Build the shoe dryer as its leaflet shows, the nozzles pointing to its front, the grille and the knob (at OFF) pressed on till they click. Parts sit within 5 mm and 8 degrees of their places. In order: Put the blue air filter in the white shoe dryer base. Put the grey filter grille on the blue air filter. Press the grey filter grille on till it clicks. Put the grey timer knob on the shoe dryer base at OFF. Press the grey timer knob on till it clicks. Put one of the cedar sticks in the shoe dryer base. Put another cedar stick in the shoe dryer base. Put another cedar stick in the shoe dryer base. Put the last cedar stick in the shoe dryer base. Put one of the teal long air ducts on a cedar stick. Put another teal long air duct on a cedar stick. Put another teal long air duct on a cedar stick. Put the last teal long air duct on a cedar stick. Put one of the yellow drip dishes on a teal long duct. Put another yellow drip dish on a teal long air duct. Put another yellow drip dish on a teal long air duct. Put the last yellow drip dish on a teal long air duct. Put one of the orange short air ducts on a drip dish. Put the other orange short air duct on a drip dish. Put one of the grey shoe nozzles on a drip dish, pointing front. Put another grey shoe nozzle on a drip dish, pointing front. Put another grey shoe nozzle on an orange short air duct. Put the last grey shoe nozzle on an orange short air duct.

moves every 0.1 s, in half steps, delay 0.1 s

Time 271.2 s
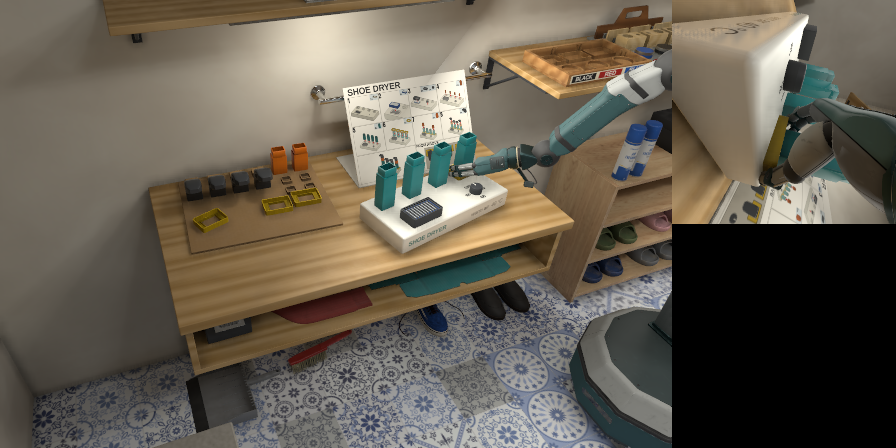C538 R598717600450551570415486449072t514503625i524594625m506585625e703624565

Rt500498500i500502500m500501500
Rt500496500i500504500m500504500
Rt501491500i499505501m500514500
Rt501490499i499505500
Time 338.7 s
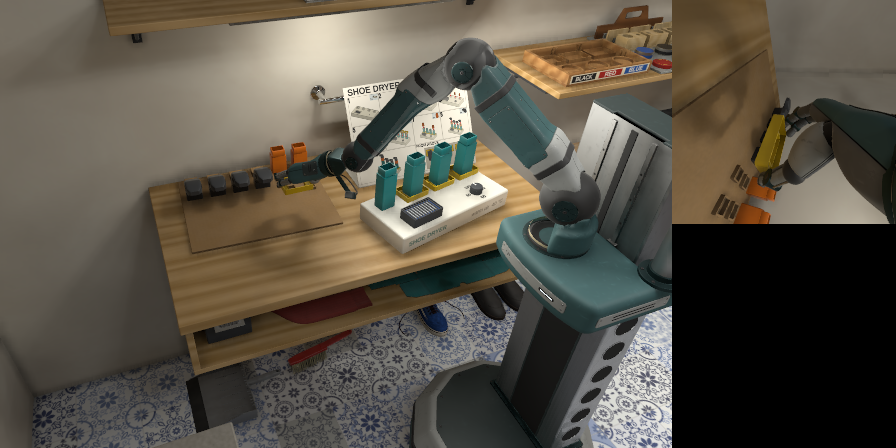C538 R474701557474569568404491473073t515502624i524594625m506586625e567598506

R486430429498488500500t501503501m500501501
R486432429500488500500t501502501i500497501
R486436431500488500500
R487442439500490500500t500504500
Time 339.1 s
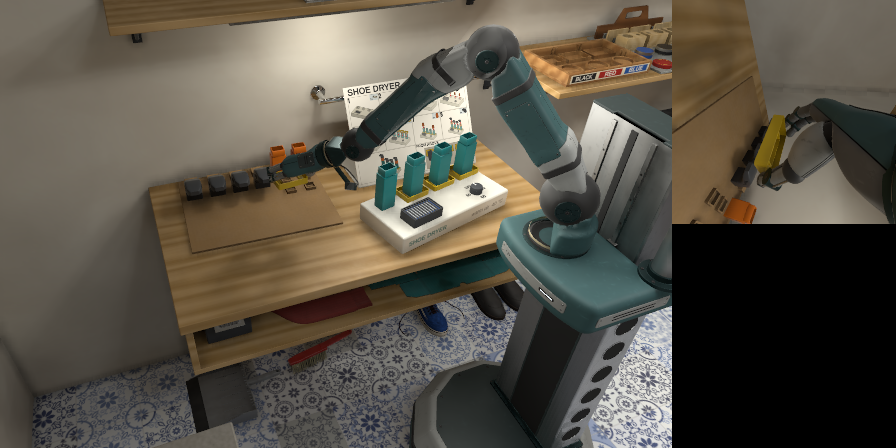C538 R472688544469569565407490466075t516501625i523594625m506587626e572591500

R490456453500492500500t500508500i500495500m500498499
R492470467500494500500t500512500i500492500m500496499
R495486485t500513500i499491500m500495499
R497496494t500509501i499493501m500499500
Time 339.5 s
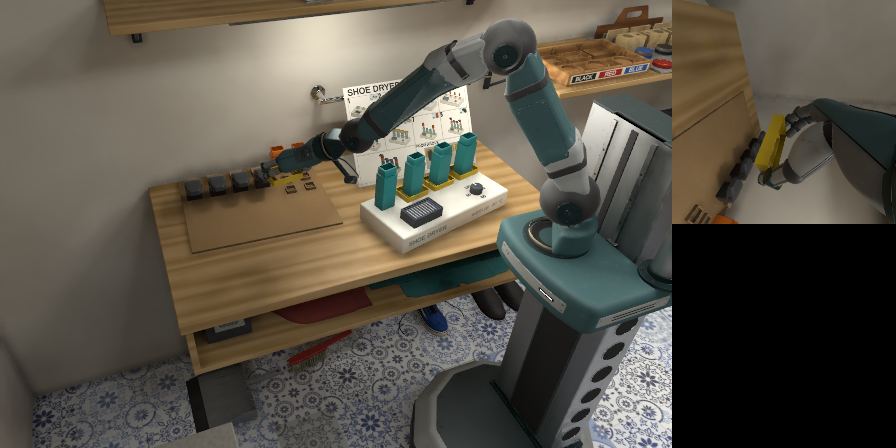C538 R470679535465569564409490461071t515503624i524594625m506584625e578586494

Rt501505501i499494501
Rt501503501i500494501m500503501
Rt501501500i500495500m500503500
B495500500
Rt500507500i499494500m500499499 B485500500
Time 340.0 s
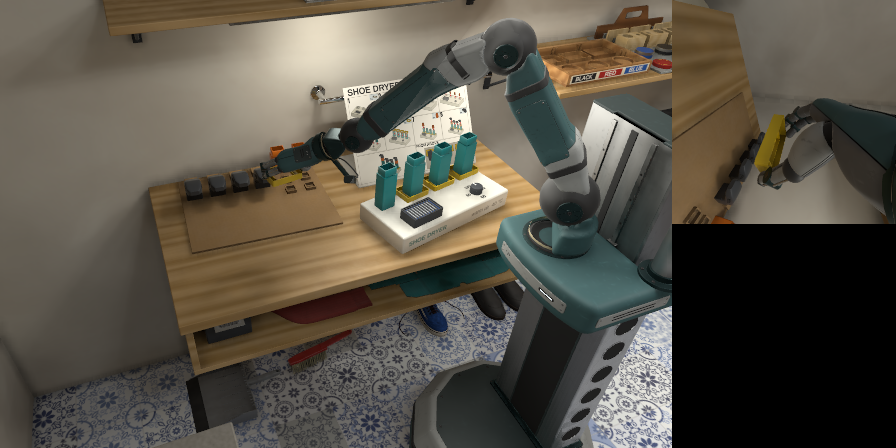C538 R470679534465569564409490461073t516502625i524594625m506586625e577586494

R504498501t500510501i499494501m500498500 B473500501
Rt500508500 B463500501
Rt501506501m500500501 B455500502
Rt501503500i500494500m500501500 B447500502
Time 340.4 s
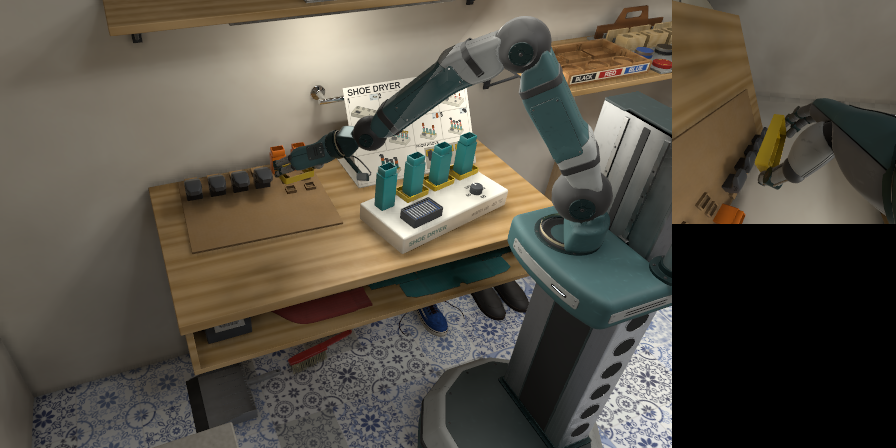C538 R479679538465569564409490461072t515503625i524595625m506585625e587586498

Rt501502500i500495500 B441500502
Rt500503500 B436500502
Rm500501500 B433500502
B432500502
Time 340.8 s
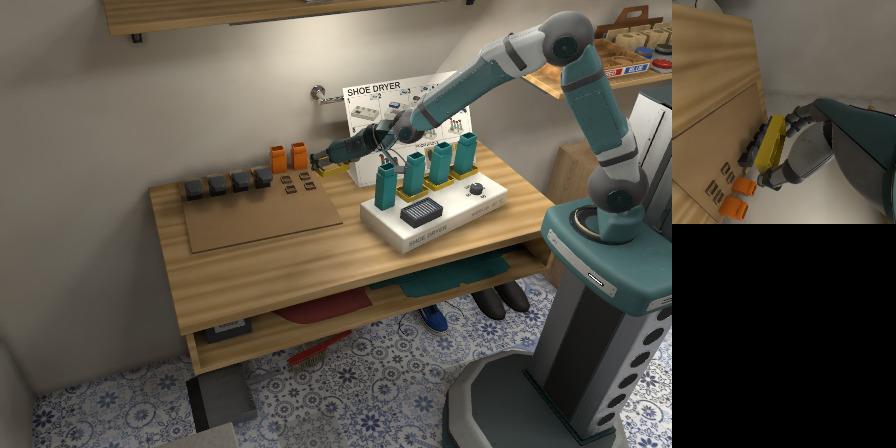C538 R502679546465569563409490460073t516501624i524593625m506585625e610586507

B433500502
Rt500503500m500501500 B436500502
B441500502
Ri499497500 B447500502
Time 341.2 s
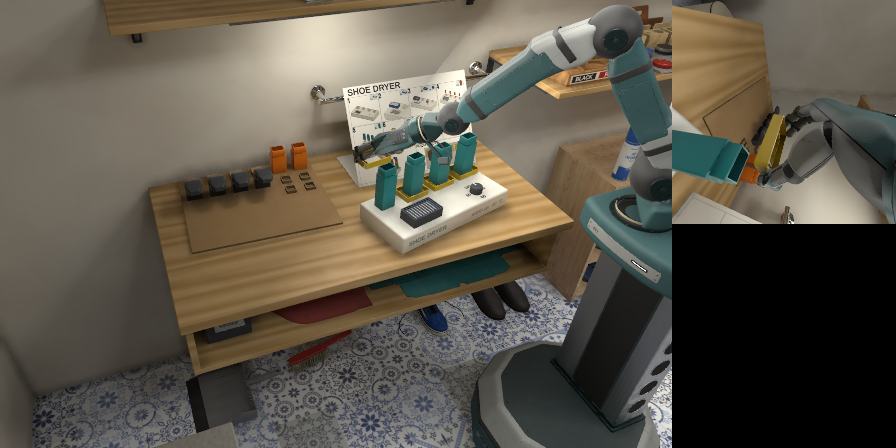C538 R529679556464569563409490460074t516501624i524593625m506586625e637586517

B454500502
B462500501
Ri500497501 B472500501
B483500500
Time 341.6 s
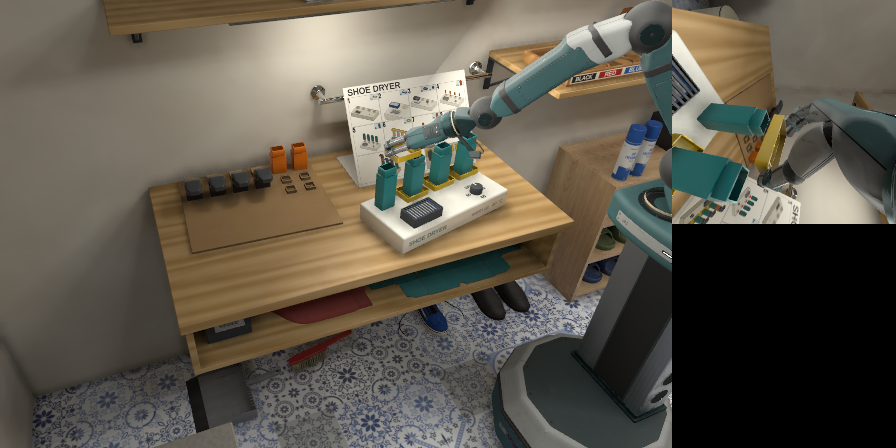C538 R549679563464569563409490459074t516501624i523593625m506587625e658586525

hold
hold
R496498499 B500500500
R493484497
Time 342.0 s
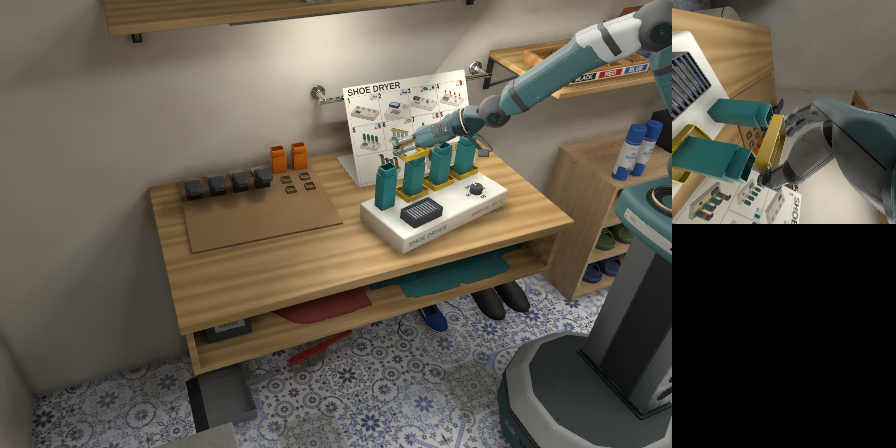C538 R551679564464569563409490459074t516501624i524594625m506587625e660586526

R484476493500498500500
R456498479500494500500
R434530469500492500500
R434548469500492500500
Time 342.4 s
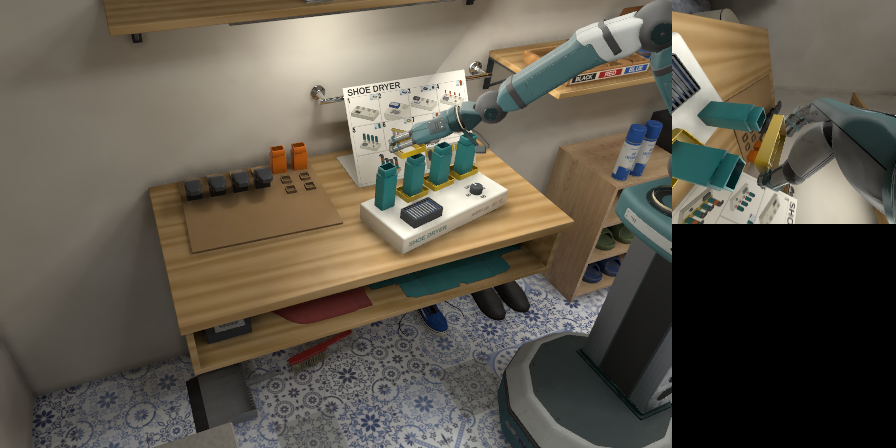C538 R547677562463569562410490457074t516501624i524593625m506587625e658587525

R449546474500494500500
R471540483500496500500
R488536492
R500522498
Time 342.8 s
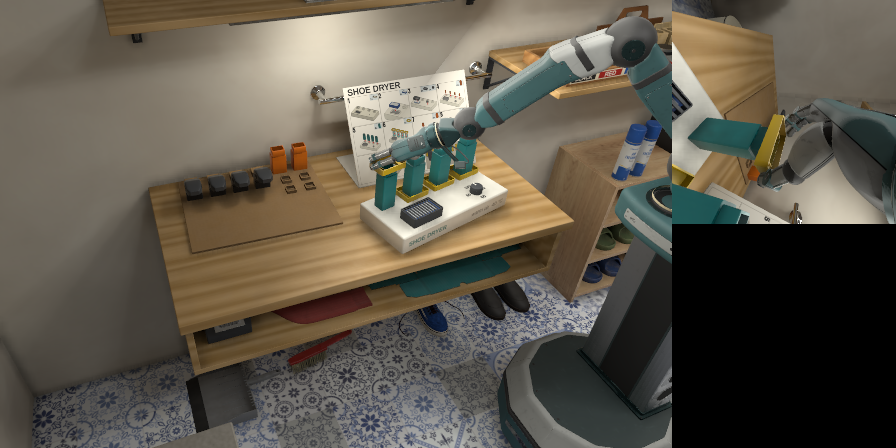C538 R535687557461569560412491453074t516501624i524594625m506587625e647596526

R502506498
R502500498
hold
hold
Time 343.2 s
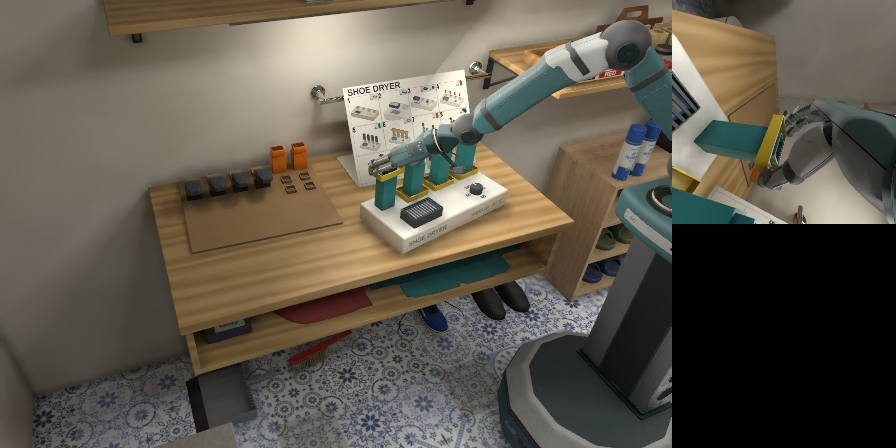C538 R535689557460569560412491453074t516501624i524594625m506587625e646596526

R500500502498500500500
R502500502498502498500
R502502502495502497500
R500500502496502499500
hold
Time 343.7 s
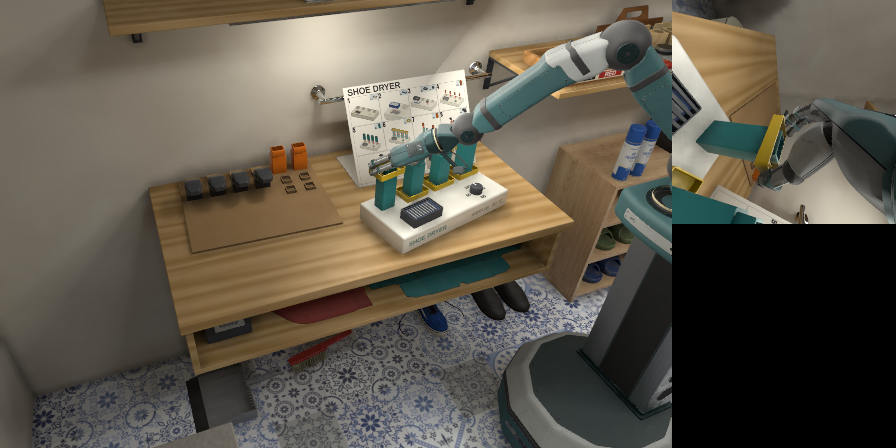C538 R536689557462571559412491454074t516501624i524594625m506587625e646596526

hold
hold
R494498501496500489500
R490496504494500479500
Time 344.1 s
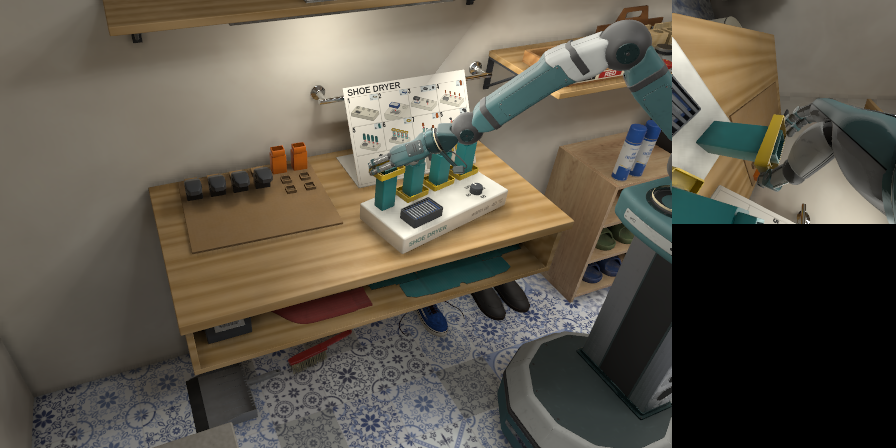C538 R536690557463572559411491455074t516501624i524593625m506587625e646596526

R492498503495500481500
R496502501496500487500
R502502498
R508502497
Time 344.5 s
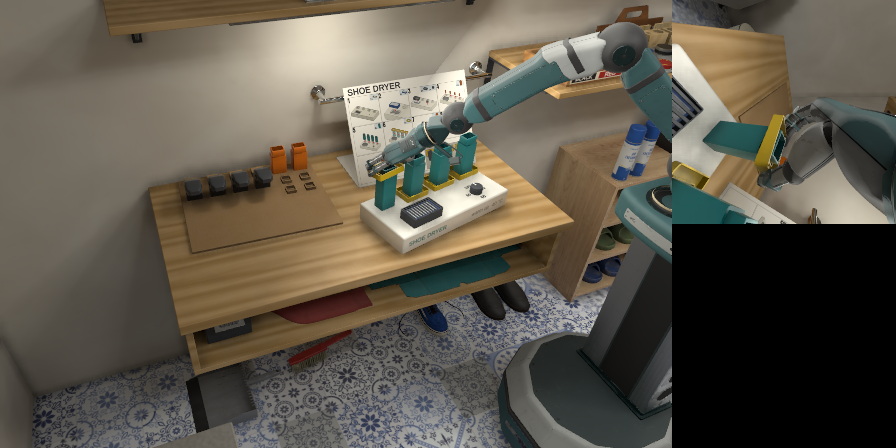C538 R535690557473578556411501455074t516501624i524594625m506587625e645597526

R508500499500500502500
R506502499501500506500
R504504499502500510500
R502506500504500513500
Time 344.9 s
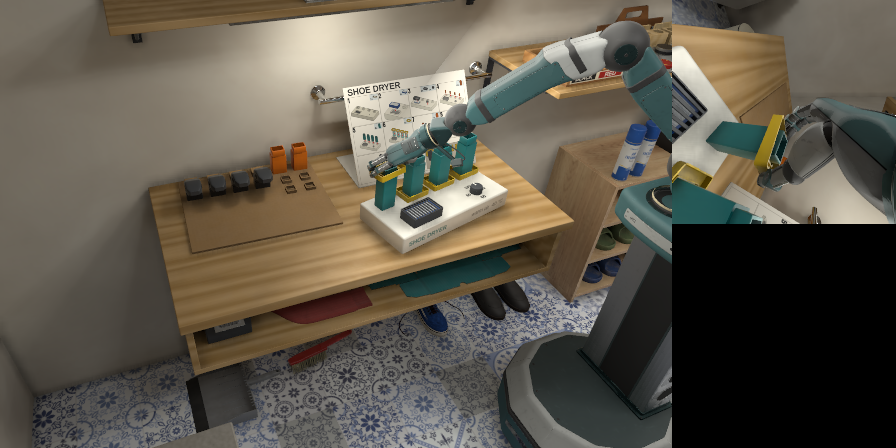C538 R536690557470577557411499455074t516501624i524594625m506587625e646597526

R502508500505500515500
R500508500502500514500
R500504500502500510500
hold
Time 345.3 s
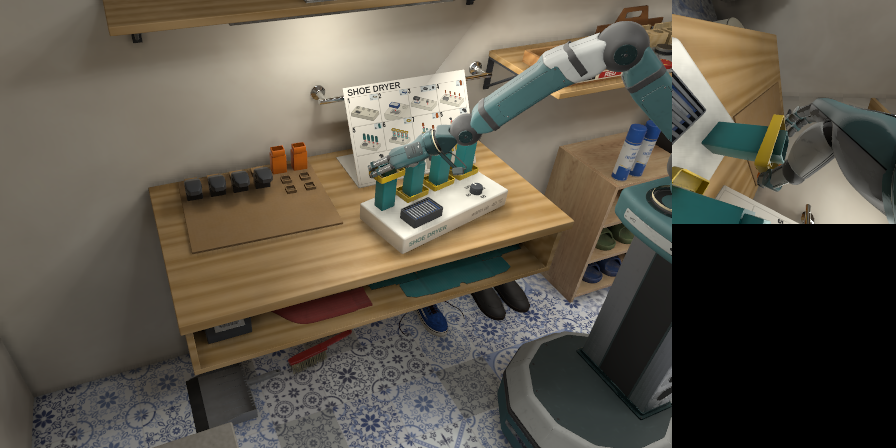C538 R536692557463572559411490455074t516501624i524594625m506587625e646597526

hold
hold
R500518500
R500536500
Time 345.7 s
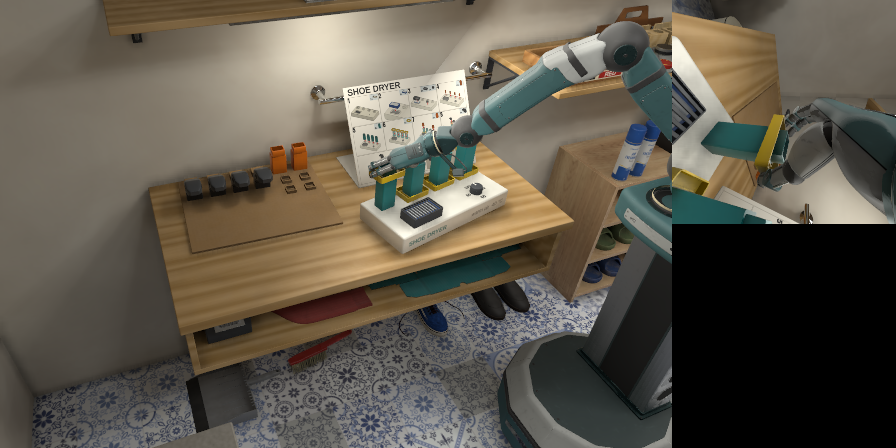C538 R536692557462572559411490455074t516501624i524594625m506587625e646597526

R500550500
R500554502
R500558500
R500556500
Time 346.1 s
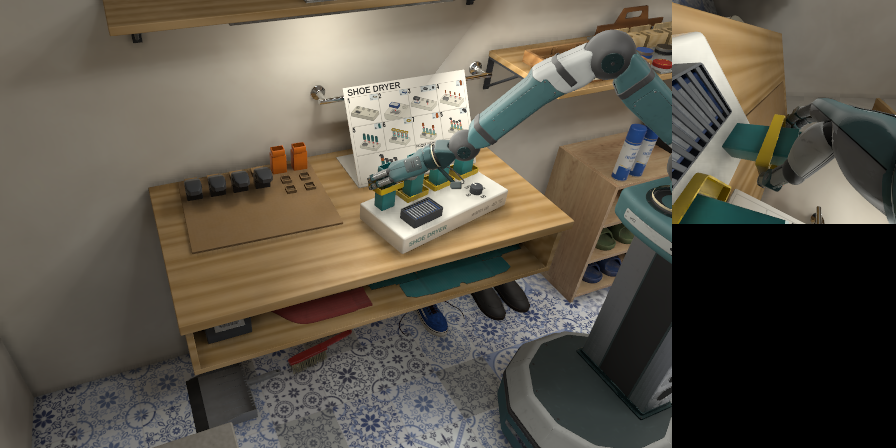C538 R536702557462572559411490455074t516501624i524594625m506587625e641602527

R500554500
R502552500
R502542500
R500528500
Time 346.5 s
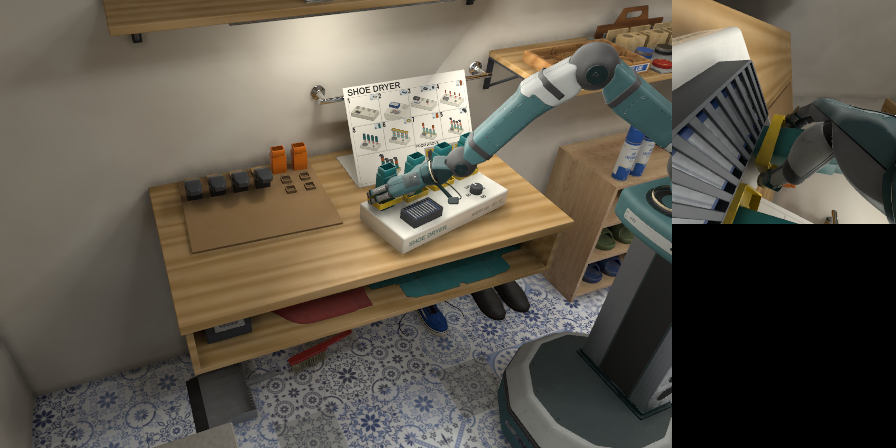C538 R536715557462572559411490455074t516501624i524594625m506587625e635610529

R500514500
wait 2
Rt500501500i500499500
Rt501500500i501500500
Rt500498500i500502500m500502500
Rt500496500i500504500m500505500
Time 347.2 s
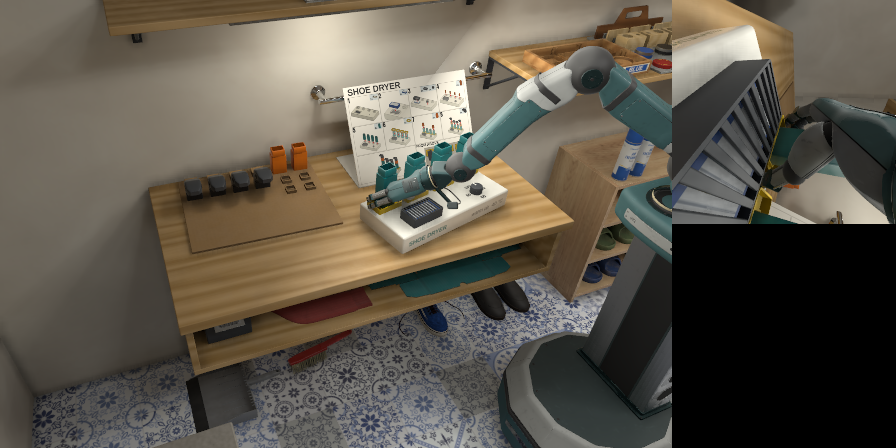C538 R536717557462572559411490455076t515500624i524595625m506587625e634611529

Rt500492500i499508500m500513500
Rt500494500i500506500m501515500
Ri500501500m501515500
Rt500497500i500497501m501507500
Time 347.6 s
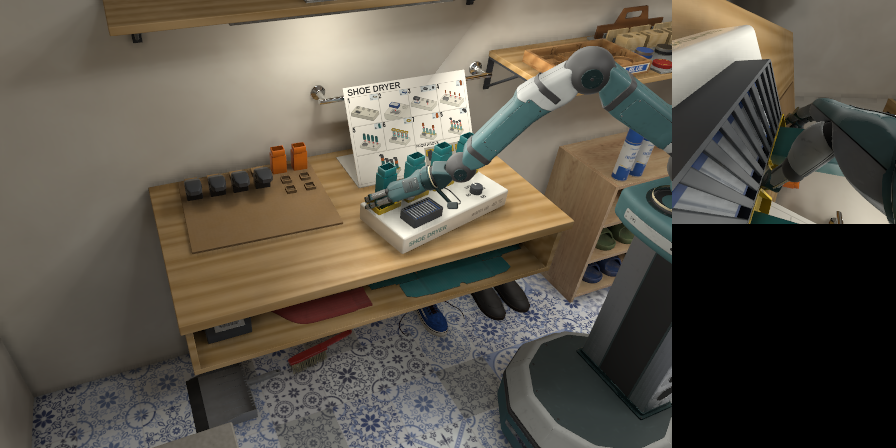C538 R536717557462572559411490455092t514495624i524602625m506602625e634611529

R500488502i500497500m500498500
R500468500
R500442500t501497499
R500416500m500498500
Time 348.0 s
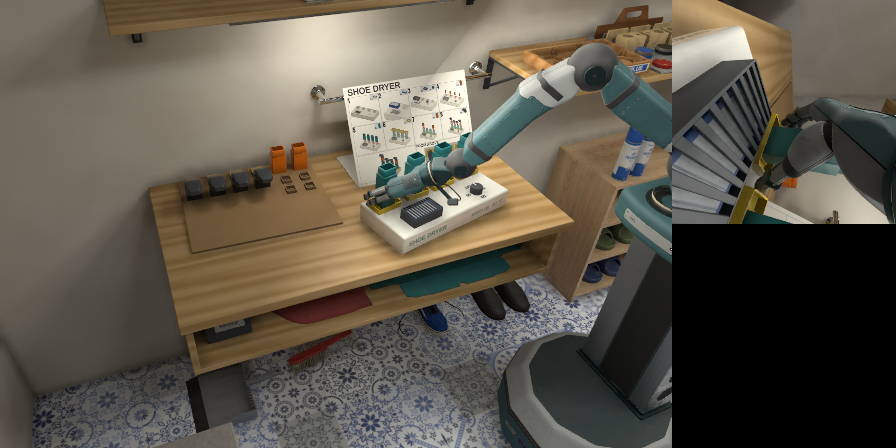C538 R536710557462572559411490455091t515494625i524598625m506600625e637607528

R500400500t500500499m500499500
R500394500t500502500
R500394502
R503394506498502498500
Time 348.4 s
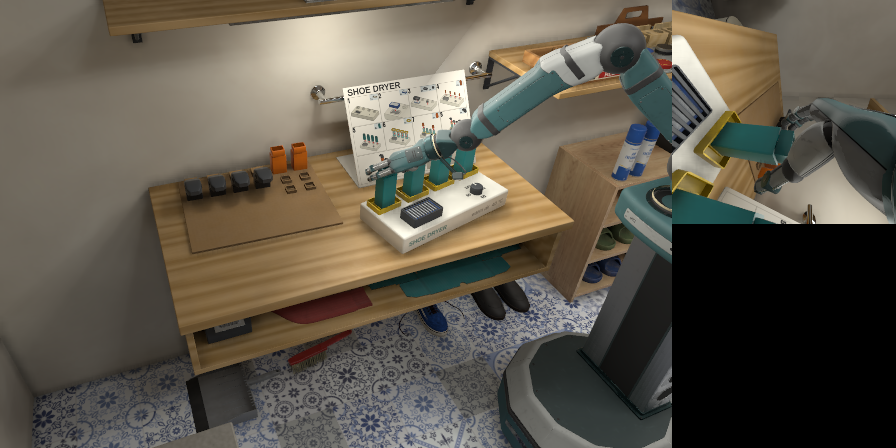C538 R536688557462572559411490455090t516494624i524599625m506599625e647596526

R516420522491510497500t500513500i500487500m500488500
R537464546483520497500
R548498565477528498500t499511500i500488500m500488500
R553508572475530498500t499511500i500494500m500488500
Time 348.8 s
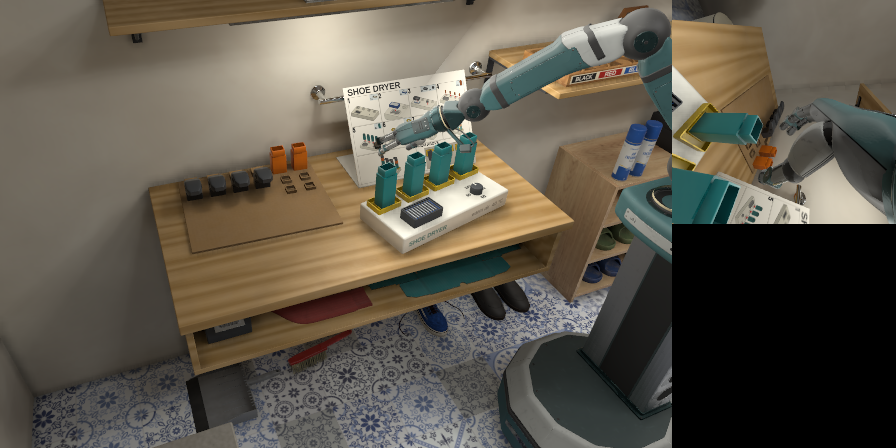C538 R541678564469577556407488465067t516506624i524587625m506589625e653590526

R555506572475532498500t500505500i500495500m500495500
R555504570475532498500t500504500i500495500m500495500
R553504570477532498500t500503500i500496500m500497500
R553506570477532498500t500501500i500499500m500498500
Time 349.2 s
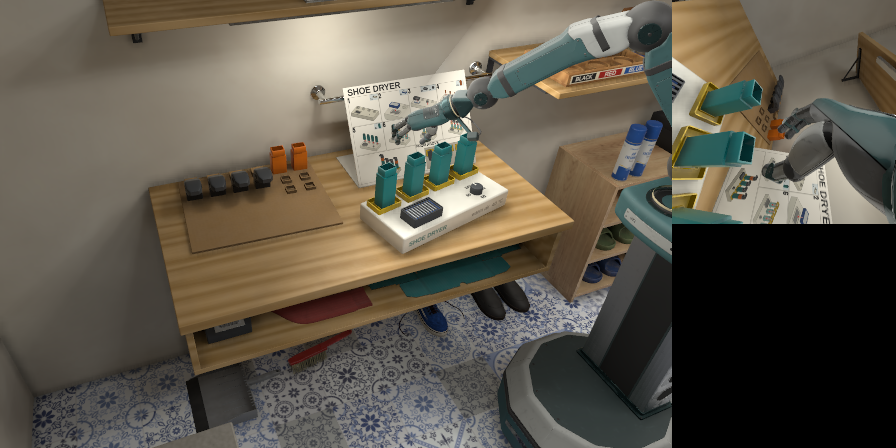C538 R555680579483588545401485494052t515513625i524580625m506580625e659588532

R555506570478532500500t500506500i500497500m500496500
R554504568478532500500t500501500i500499500m500499500
R552504568478534502500t500507499i500496499m500496499
R552504568480534501500t500499500i500501500m500501500
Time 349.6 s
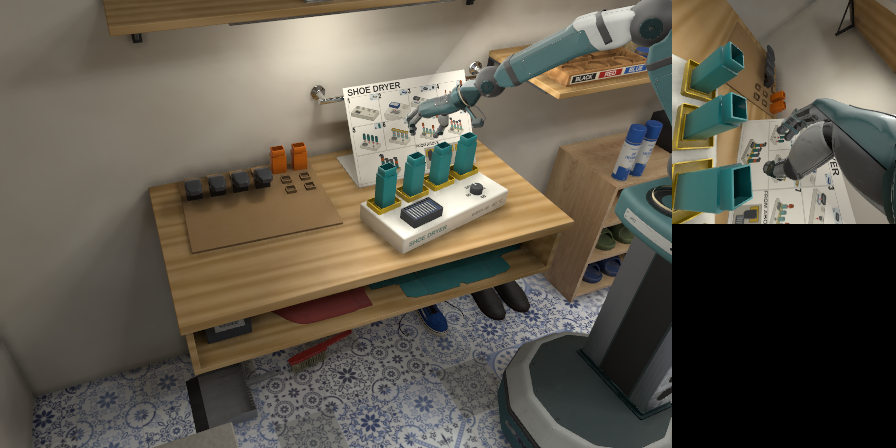C538 R566681593493594532403485520045t515517624i524577625m506577625e663587536

R552504568480534501500i500501500
R552504568480534501500
R554506568480534501500
R554506568482534503500
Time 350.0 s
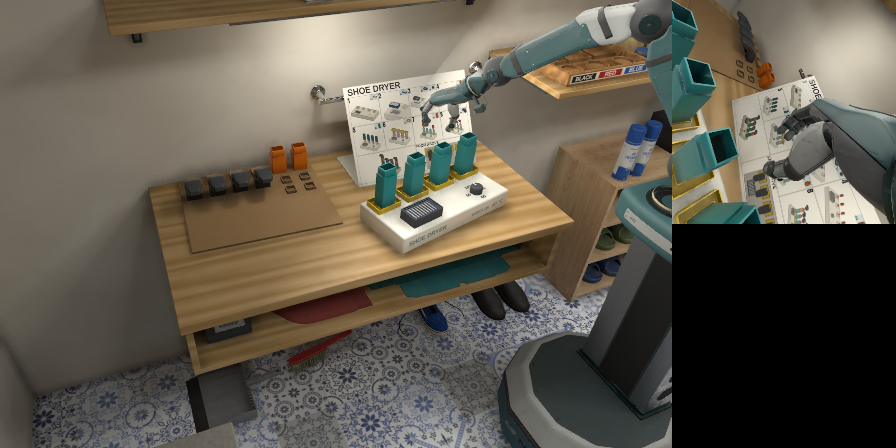C538 R577683606498598518412489546047t515516625i524578625m506578625e666587541

R554506566482534503500
R554506566482534503500
R554506566483534505500
R554506566483534505500
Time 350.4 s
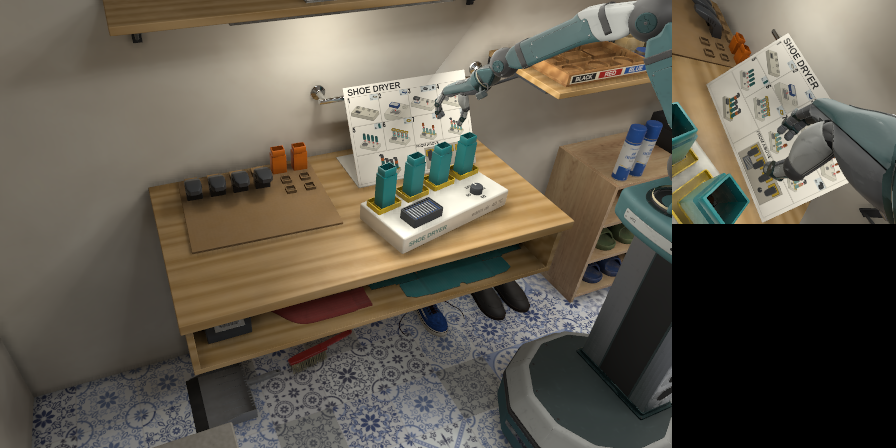C538 R587684618498600507425494566048t515515625i524578625m506578625e667588545

R551518560485532505500
R543542549487526504500
R531556535492518501500
R515552518496508501500
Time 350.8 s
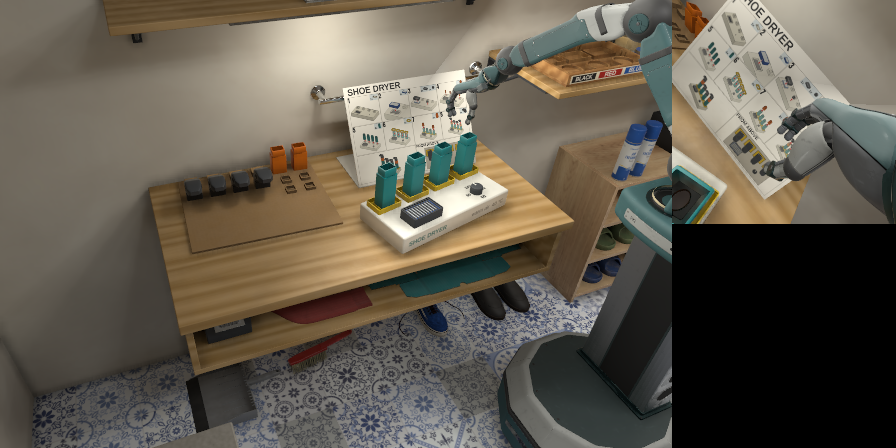C538 R597692629495600496442500581048t515515625i524578625m506578625e668592554

R507534505
R502516500
hold
hold
